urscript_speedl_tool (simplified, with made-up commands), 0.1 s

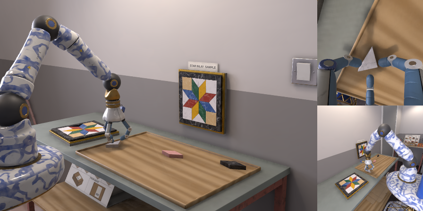R -196 459 1395, 0 100 0, 67 0 -74, 41, tips 0 -28 133, 25 14 133, -25 14 133. Base. Camera 491, -1 22 98, 100 2 0

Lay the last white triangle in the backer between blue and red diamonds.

speedl(in_tool([0.000, 0.001, 0.027, 0.00, 0.00, 0.00]), a=5)
rq_move(182)
set_thumb([0.000, 0.000, 0.000])
set_index([0.000, 0.000, 0.000])
set_middle([0.000, 0.000, 0.000])
set_base([0.000, 0.000, 0.00])
